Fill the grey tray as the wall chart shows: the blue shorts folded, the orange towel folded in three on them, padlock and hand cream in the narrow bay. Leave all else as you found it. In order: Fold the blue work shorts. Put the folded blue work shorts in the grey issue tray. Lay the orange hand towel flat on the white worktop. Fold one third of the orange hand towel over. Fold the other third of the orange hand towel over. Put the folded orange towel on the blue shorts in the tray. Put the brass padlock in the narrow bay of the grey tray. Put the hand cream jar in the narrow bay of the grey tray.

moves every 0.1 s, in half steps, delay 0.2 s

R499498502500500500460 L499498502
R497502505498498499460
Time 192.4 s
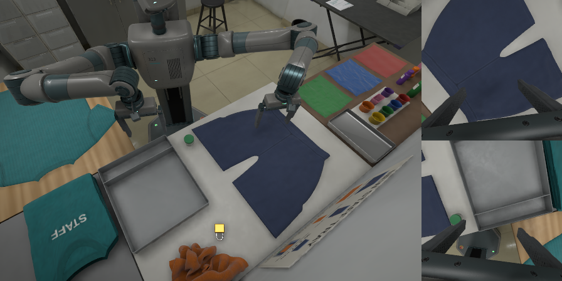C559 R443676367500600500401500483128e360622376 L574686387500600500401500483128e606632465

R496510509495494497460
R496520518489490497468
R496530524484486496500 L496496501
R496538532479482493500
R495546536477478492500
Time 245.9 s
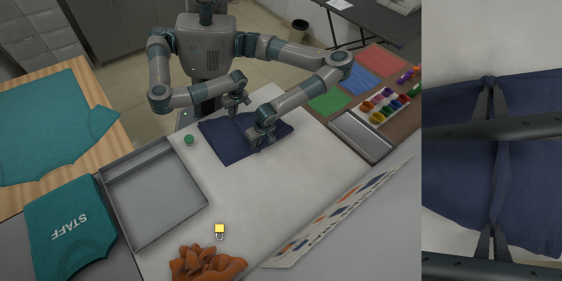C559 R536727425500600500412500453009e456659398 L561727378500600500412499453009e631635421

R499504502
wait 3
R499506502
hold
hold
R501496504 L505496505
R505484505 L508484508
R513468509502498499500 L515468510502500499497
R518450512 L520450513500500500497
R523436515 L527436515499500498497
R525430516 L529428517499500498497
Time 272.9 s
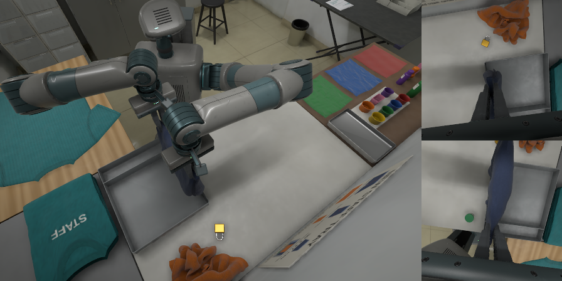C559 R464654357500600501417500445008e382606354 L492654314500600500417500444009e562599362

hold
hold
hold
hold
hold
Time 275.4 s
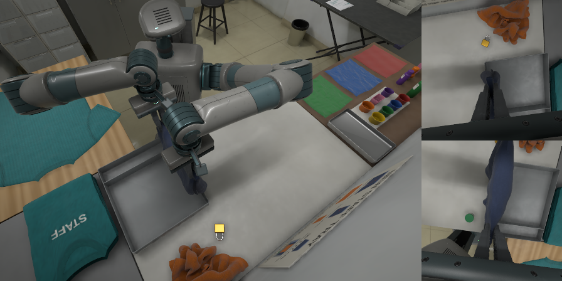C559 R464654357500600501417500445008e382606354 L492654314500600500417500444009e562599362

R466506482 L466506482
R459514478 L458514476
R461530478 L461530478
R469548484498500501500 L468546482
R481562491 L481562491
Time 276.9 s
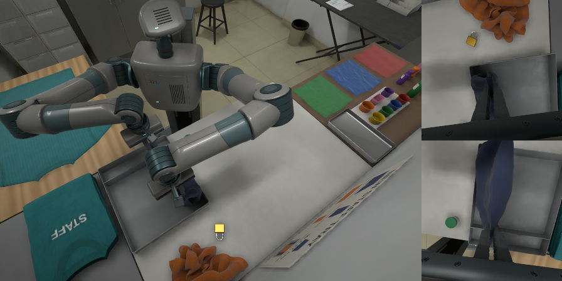C559 R451683348505600503417506445008e365627348 L479683305505600503417506445009e550609348

R448538471504500493500 L450540468504500493500
R451544472504500493500 L453544471504500493500
R453546471504500493500 L455546471504500493500
R455548471504500493500e450552516 L455548471504500493500
R455548471504500493500e453550517 L455548471504500493500
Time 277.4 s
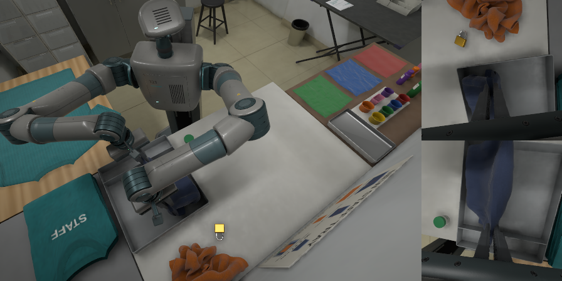C559 R440692342511599507418513445008e352639350 L468692299511599507417513445009e534615341

R457550472505500495500e451546519 L455550473504500493500
R457550472504500493500 L455550473502500493500
R455550473504500493500 L457550472502500493500
R455548471504500493500 L457548472502500493500
R455548471506500492500 L457548472504500493500
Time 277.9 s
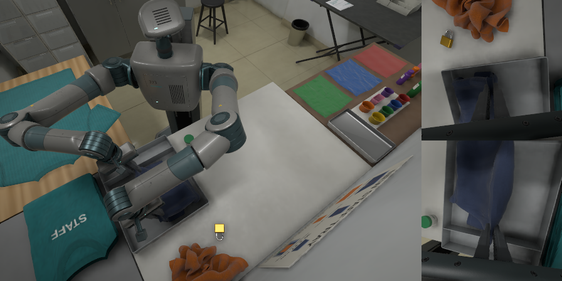C559 R431703335516598511418519445008e341649354 L459702292516598511418519446009e518624336

R457548470506500492500 L455548473504500493500
R457548472504500493500 L455548471504500493500
R457548472504500493500 L457548472504502493500
R460544474 L460544474504502493500
R463540477505502495500 L465540477502500493500
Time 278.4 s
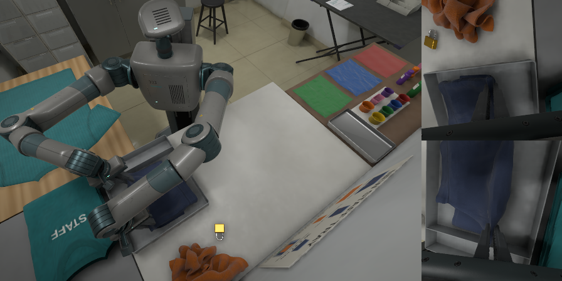C559 R421713329522596515420526446008e333658359 L449713286521597514420526446009e500636334

R470532481503502495500 L472532481502500493500
R477524485 L478524487
R487514491501500498500 L488514495
hold
hold
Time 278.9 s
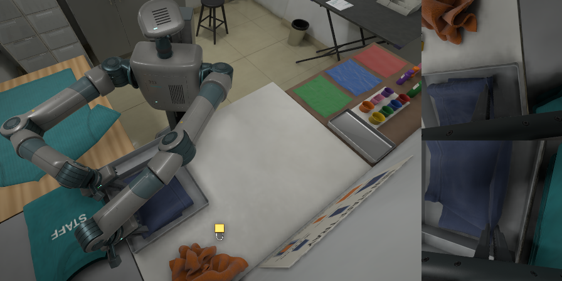C559 R414721324526595517421531448008e329665362 L442720281525595517421531447009e480650337

hold
hold
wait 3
R504496501 L507498504
L508498506
R504496501
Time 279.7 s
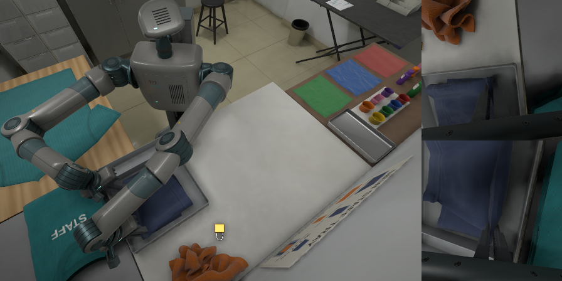C559 R414721324526595517421531448008e328666363 L442721281526595517421531447009e477652337

hold
hold
R502498501500500500526 L504498505500500500526
hold
hold
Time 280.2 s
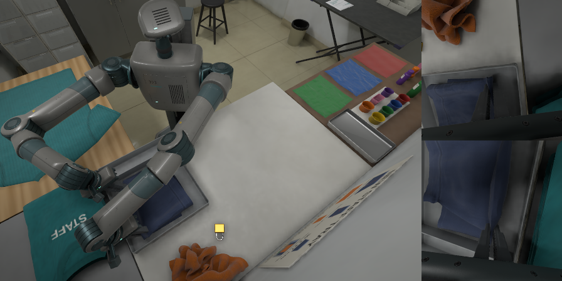C559 R414721324526595517421531448008e329666362 L442721281526595517421530447015e479651337

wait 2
L503498503
R500498500 L501498502
R495494497498500501500 L496496499
R488490493497500503500 L490492494499500502500
R483480490495500505500e499482498 L486480494495500505500
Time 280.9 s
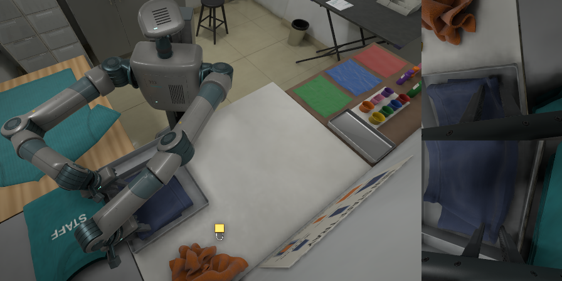C559 R414721324526595517421531448034e329666362 L442721281526595517421531447035e478651337

R482468488492500510500e503470497 L483468492492500510500
R485452490490500515500e509456494 L488452493490500515500
R490434492487500520500 L493436496487500520500
R496422499484500525500 L501420502485500523500e598406486
R505410505484500525500 L506408507484500525500
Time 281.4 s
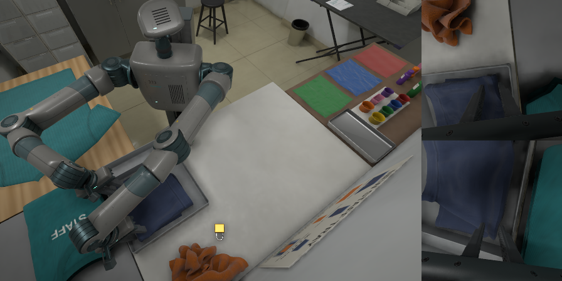C559 R411717322522597514419526447034e329661362 L439717279521597514419525447035e476650338

R511412509484500525500 L511410511484500525500
R513420511485500523500 L514420515486500525500
R513444509488500518500 L511442511489500520500
R508468506
L504486505
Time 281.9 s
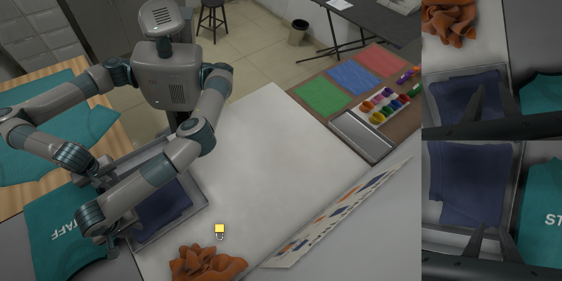C559 R411700322505600503417506445034e334647359 L440700279506600502417506445035e499629336

hold
hold
hold
hold
L504498501500500500504
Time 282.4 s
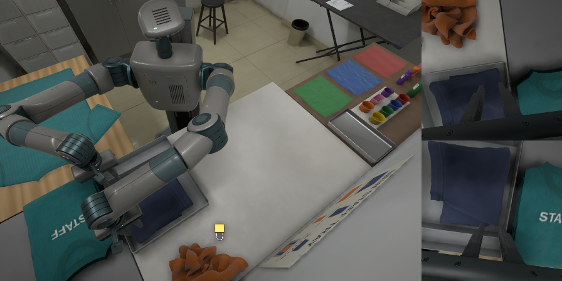C559 R412697322500600500417500445034e336644359 L440697280500600500417500445035e505626336

L512500491498496499500
L523504479495494497500
L542508464493488496500
L557514451492484494500
L570524439489478491500
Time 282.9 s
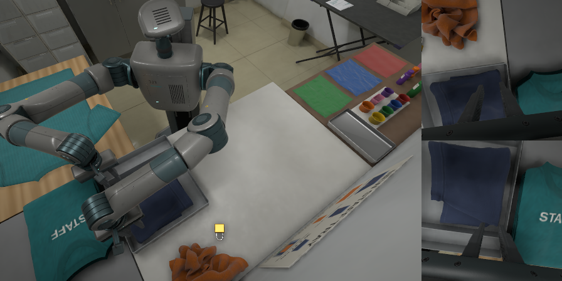C559 R412697323500600500417500445034e336644358 L442697279501600499417500444039e505626336

L577536433487474489500
L578546435484472488500
L575554440484472486500
L567562451486474485500
L557564459488476487500
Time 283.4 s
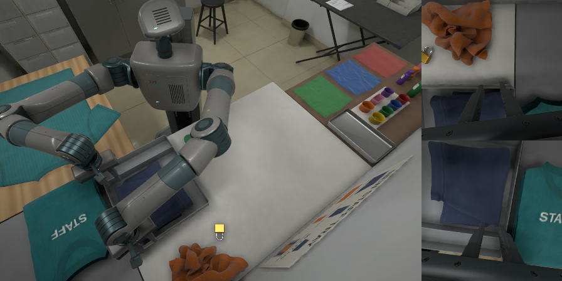C559 R412697322500600500417500445034e336644358 L455703266508599492427501432039e507630334

L544556471489480489500
L532544481492486492500
L520524490495492495500
L512512497
L504502501
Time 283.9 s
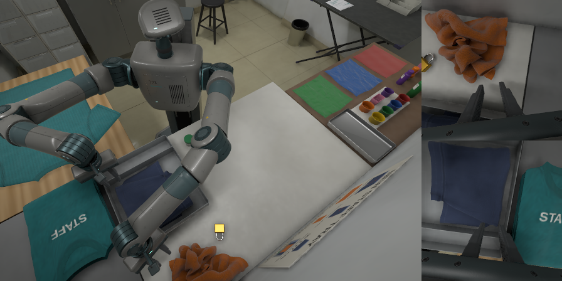C559 R412697322500600500417500445034e336644359 L466715258518597486439500421039e507636332

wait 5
L501498502
hold
hold
hold
L506508500500498500500
L510518499501496502500
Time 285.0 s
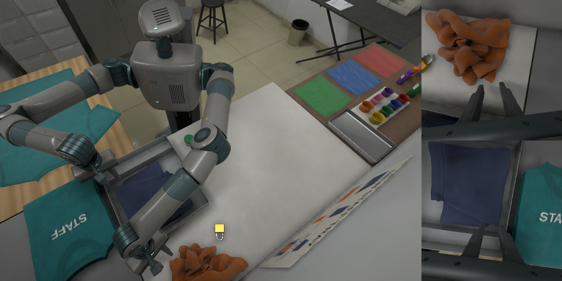C559 R412697322500600500417500445034e336644359 L467717257519597486440500420039e507637332

L516528498501494504500
L517528495501492504500
L519528495503492503500
L521526492503494503500
L525522491
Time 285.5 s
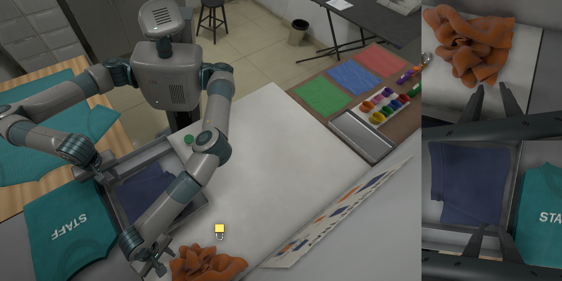C559 R412697322500600500417500445034e336644358 L469721256518597487443500418039e508640332

L526518489
L519512493
hold
hold
hold
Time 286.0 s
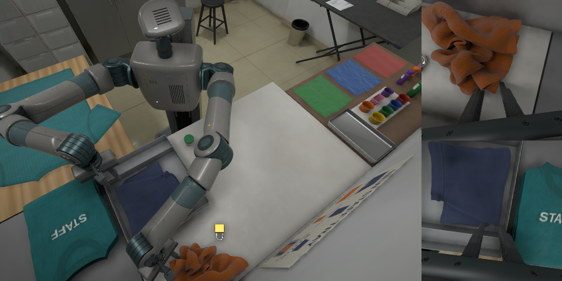C559 R412697322500600500417500445034e336644359 L473726254517598489445500417039e509644331

hold
L503500503
L502502501
L504504501
L504504501
L503506503
L503506503
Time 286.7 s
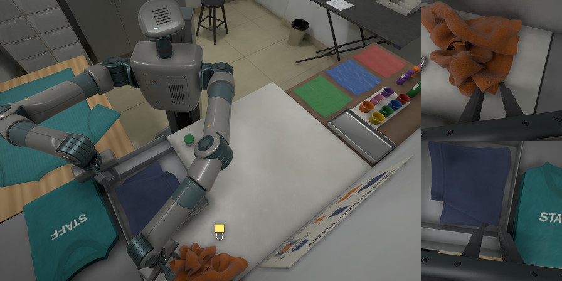C559 R412697322500600500417500445034e336644359 L473726253517598489445500417039e509645330

L503506503
L502506501
hold
hold
hold
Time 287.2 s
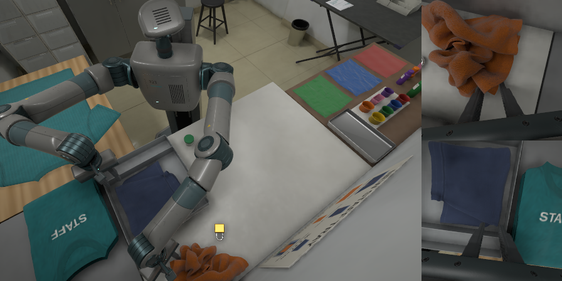C559 R412696323500600500417500445034e336644359 L473727253517598489445500417038e510645330

L502504501
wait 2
L502504501500500500491
hold
L503504503500500500491
hold
L503504503500500500491
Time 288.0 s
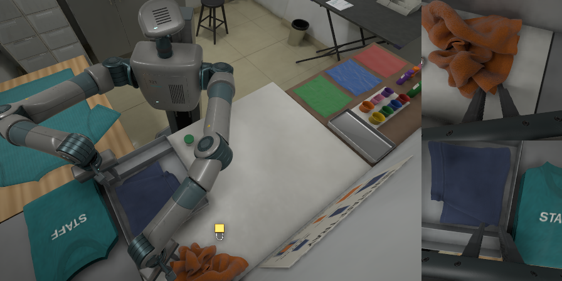C559 R412697323500600500417500445034e336644358 L473727253517598489445500417029e509646330

hold
L503504503500500500495
hold
L503504503500500500497
hold
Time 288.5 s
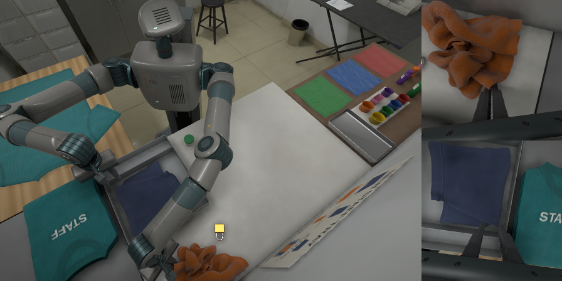C559 R412696323500600500417500445034e336644358 L473727253517598488445500417005e510646330

hold
hold
hold
hold
L503502503
hold
L503504503
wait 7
L500492506
L496480509
L491460513
L490440515
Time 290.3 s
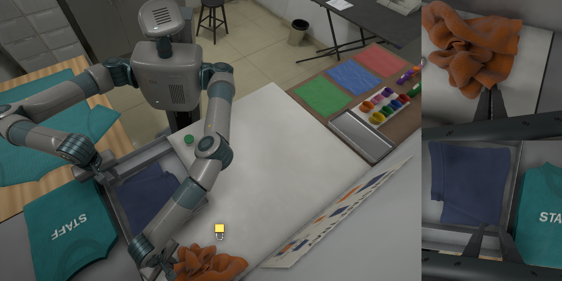C559 R412697322500600500417500445034e336644359 L473727253517598488445500417004e510645330

L488424518499502498500
L491416519499506498500
L493412519499508496500
L495410518499510496500
L496410518499512496500
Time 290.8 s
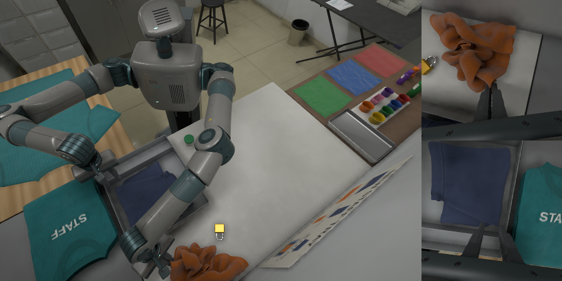C559 R412696323500600500417500445034e336644359 L471714256518598488443500418004e510638332

L498410517497512497500
L503416518497510497500
L505424517497510497500
L506436513499508498500
L505450509499506498500
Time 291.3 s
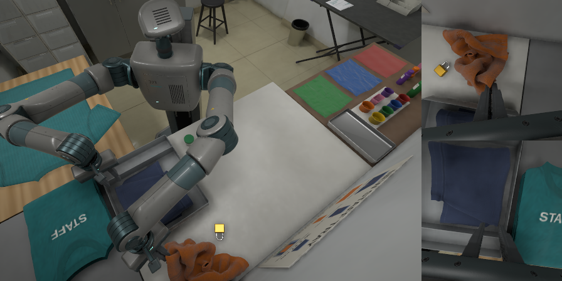C559 R412697323500600500417500445034e336644358 L470696259519597484437500422004e512627335

hold
L503486503
L503494503500502500500
hold
hold
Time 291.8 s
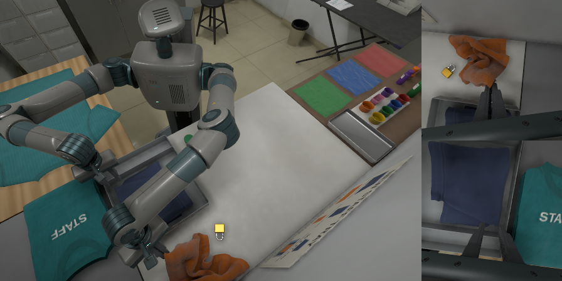C559 R412697322500600500417500445034e336644358 L471689260520597483435500424004e513622337

hold
hold
hold
hold
hold
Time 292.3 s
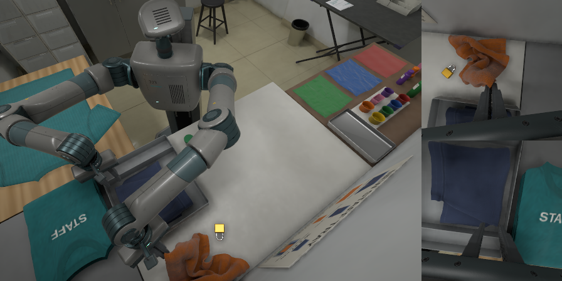C559 R412697322500600500417500445034e336644359 L471688260519597483434500425004e513622337

hold
R502492501 L501494504e490496501
R502484501e503486497 L501484504e490488501
R502472501e503474497 L501472504e489478499
R501462502e501464498 L501462504e493472498
R501454502e501456498 L502454501e493464496
R501444502e501448498 L502446501e493456496
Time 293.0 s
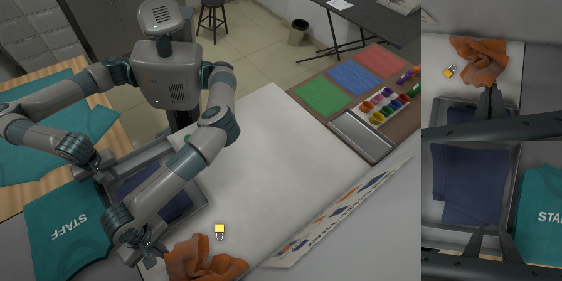C559 R412694322500600500417500445034e336642359 L471686260519597483434500425004e513619337

R503436503e503442497 L502436501e491450498
R503430503e505440496 L501430504e491448498
R503430503e505442496 L501430504e491448498
R501434502e503442497 L501434504e491448498
R501438502e503444497 L503438503e491450498
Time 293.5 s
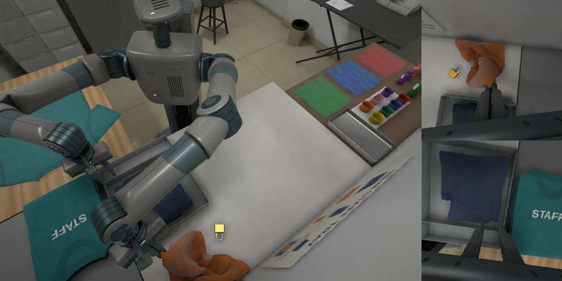C559 R412682322500600500417500445034e336631359 L471674260519597483434500425004e512608337

R501444502e503448497 L503444503e493452498
R502444501e503450497 L503444503e493454498
R503446503e503450497 L503446503e493456496
R503448503e503450497 L502446501e493456496
R503446503e503448497 L501444502e493454496
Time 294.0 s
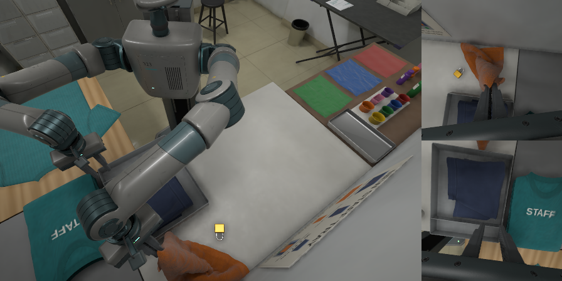C559 R412670322500600500417500445034e337619359 L471662260519597483434500425004e512596338

R501442502e503446497 L501442504e493450496
R501438502e503444497 L501440504e493448498
R501436502e503444497 L503438503e493448498
R502438501e503444497 L503436503e491450498
R502442501e503446497 L503440503e491454498
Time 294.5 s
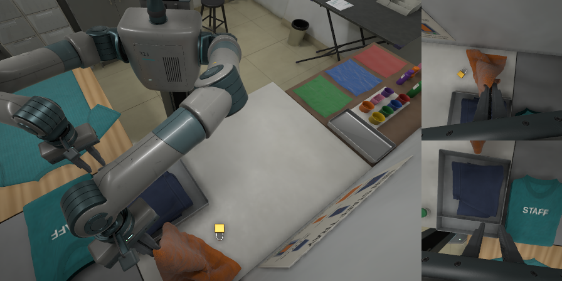C559 R412658322500600500417500445034e336607359 L470650260519597483434500425004e512585338

R503446503e503450497 L501446504e491456496
R503446503e503450497 L501446504e493456496
R501444504e503448497 L503444503e493454496
R501442502e503448497 L503442503e493454496
R501444502e503448497 L503444503e493454496
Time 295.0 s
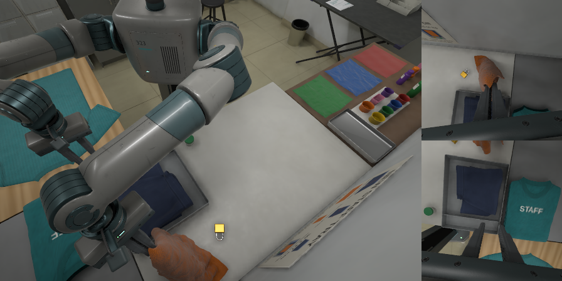C559 R412647322500600500417500445034e337596359 L470639260519597483434500425004e512573338

R502442501e503446497 L503442503e491452496
R503444503e503446497 L503444503e491452496
R503442503e503446497 L503442503e491452496
R503440503e503446497 L501440504e491452496
R502440501e503446497 L501440504e491452496
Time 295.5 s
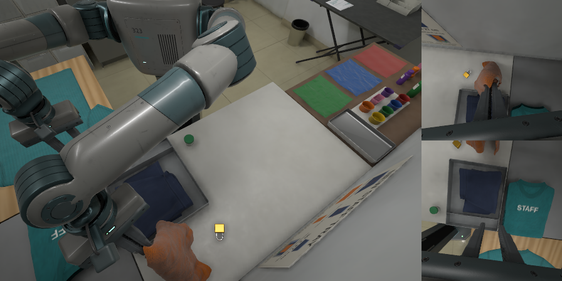C559 R412635322500600500417500445034e336584359 L471627260519597483434500425004e513562338

R501444502e503448497 L503442503e491454496
R501452504e503454497 L503450503e493458496
R501460504e501460498 L503460503e495464495
R503470503e503472495 L503472503e492476494
Re501484498 L503484503
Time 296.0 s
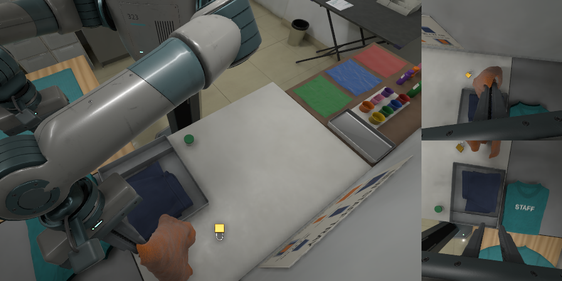C559 R412624322500600500417500445034e336573359 L471616260519597483434500425004e513550338

hold
hold
hold
L503482503497502497500
L505468505494502493500
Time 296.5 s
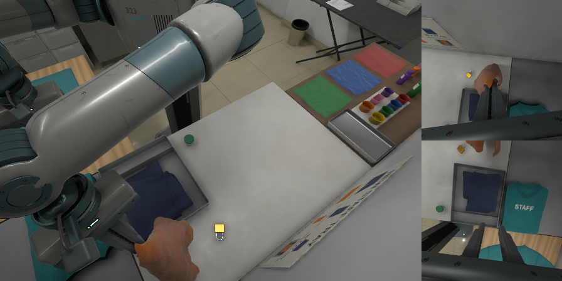C559 R412622322500600500417500445034e336569359 L471614260519597483434500425004e513546337

L508448508491502490500
L509432510488500487500
L511416511485500483500
L511406511482500480500
L513400511482500478500
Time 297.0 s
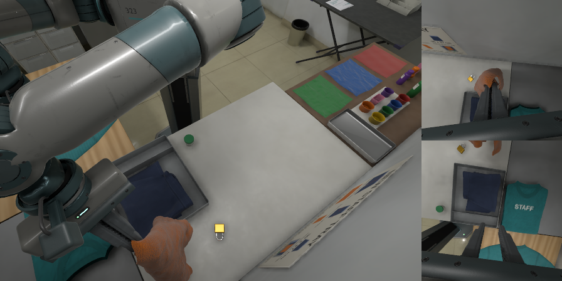C559 R412622322500600500417500445034e336568359 L471606261525594478434500425004e512542339

L513398511482502478500
L513404511484502479500
L513412509485502481500
L510428508488500485500
L510444508489500489500
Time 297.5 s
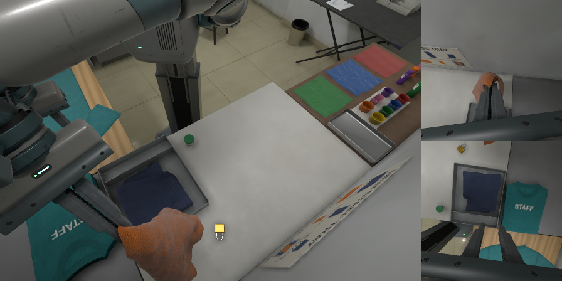C559 R412622322500600500417500445034e336568359 L474586262538586467433500425004e509531346

L507466504
L505482505
L503494503499500498500
hold
hold
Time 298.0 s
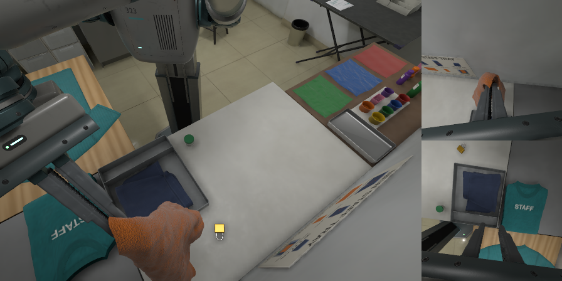C559 R412622322500600500417500445034e336568359 L475577263543582462434500425004e507526349

hold
hold
hold
L505498505
hold
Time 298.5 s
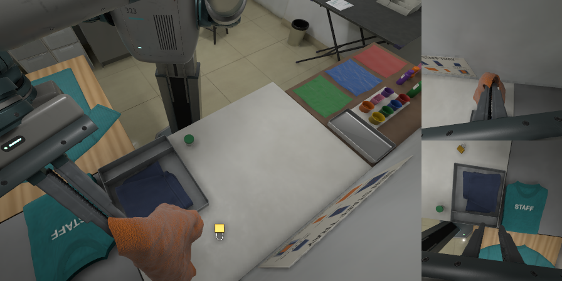C559 R412622322500600500417500445034e336568359 L474577263543582462434500425004e506526349

hold
hold
hold
hold
hold
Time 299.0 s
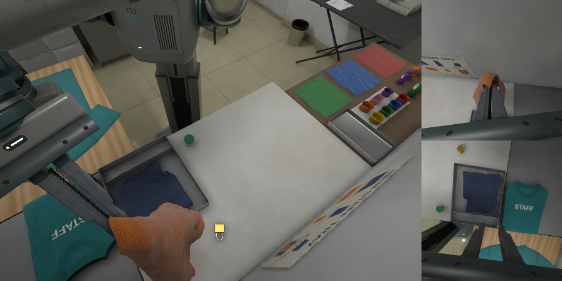C559 R412622322500600500417500445034e336568359 L475578263543582462434500425004e506526349

hold
hold
hold
hold
hold
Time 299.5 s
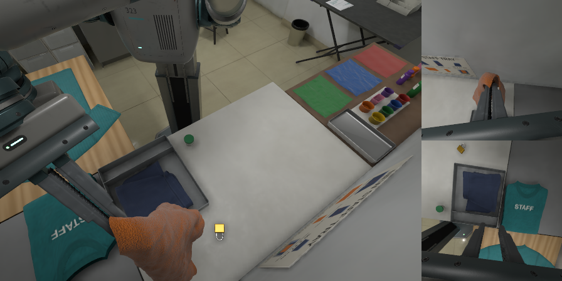C559 R412622322500600500417500445034e336568359 L475578263543582462434500425004e506526349

hold
hold
hold
hold
hold
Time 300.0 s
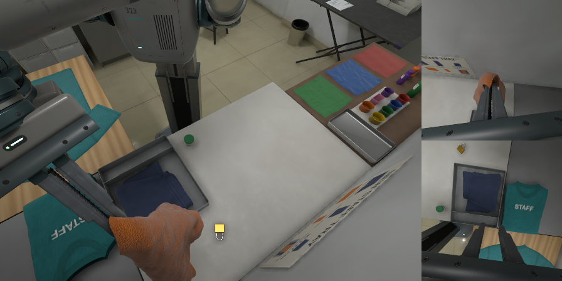C559 R412622322500600500417500445034e336568359 L475578263543582462434500425004e506526349

hold
hold
hold
hold
hold
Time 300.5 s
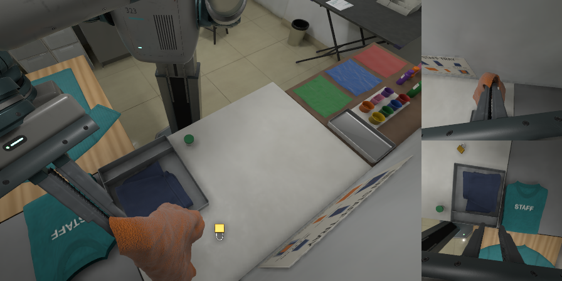C559 R412622322500600500417500445034e336568359 L475578263543582462434500425004e506526349

hold
hold
hold
hold
hold
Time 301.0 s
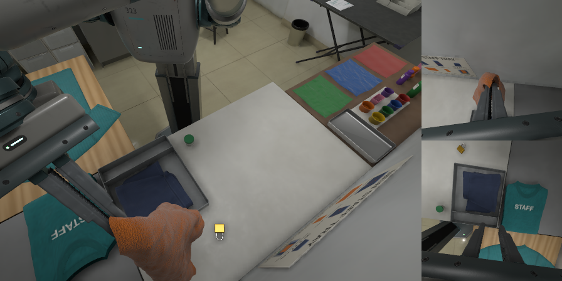C559 R412622322500600500417500445034e336568359 L475578263543582462434500425004e506526349

hold
hold
hold
hold
hold
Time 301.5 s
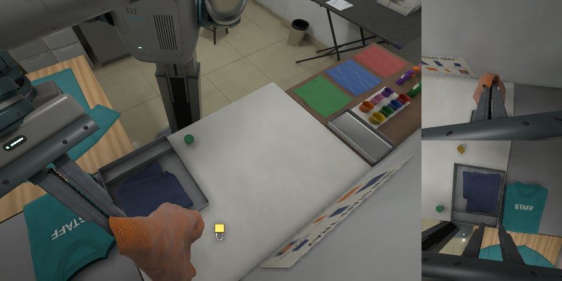C559 R412622322500600500417500445034e336568359 L475578263543582462434500425004e506526349

hold
hold
hold
hold
hold
hold
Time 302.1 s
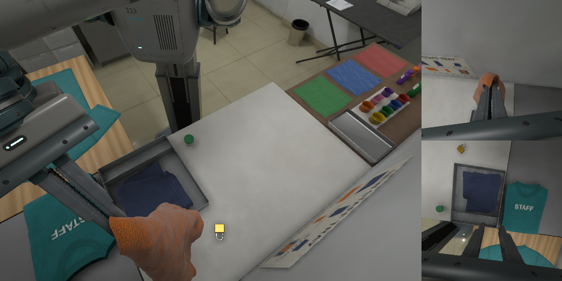C559 R412622322500600500417500445034e336568359 L475578263543582462434500425004e506526349

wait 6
B498501500
B490507500
B479515500
B467523500
R512490513 L515490517 B458529500
